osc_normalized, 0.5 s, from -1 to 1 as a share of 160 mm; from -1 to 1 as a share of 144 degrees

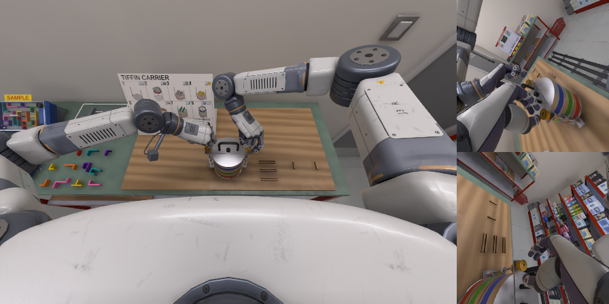R 395 -75 221, -30 6 -95, -57 -81 13, 37, tips 15 21 124, 24 73 125, 7 73 125, -10 40 66, -21 39 59. L 399 81 223, 26 -16 -95, 17 98 -12, 6, tips 15 -36 124, 24 -58 125, 6 -57 125, -10 -40 66, -21 -39 59. Base. Head 0 63. Camera 113 0 718, 45 0 -89, 0 -100 0

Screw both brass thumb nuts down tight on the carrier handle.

[0.000, -0.002, -0.036, 0.000, 0.000, 0.003, 0.85, 0.000, 0.053, 0.001, -0.001, -0.065, 0.002, 0.000, -0.066, 0.001, 0.000, -0.006, 0.000, 0.000, 0.000, 0.000, 0.000, -0.001, -0.035, 0.000, 0.000, 0.000, 0.87, 0.000, 0.000, 0.000, 0.000, 0.000, 0.000, 0.000, 0.000, 0.000, 0.000, 0.000, 0.000, 0.000, 0.000, 0.000, 0.000, 0.000, 0.000, 0.000, 0.000]
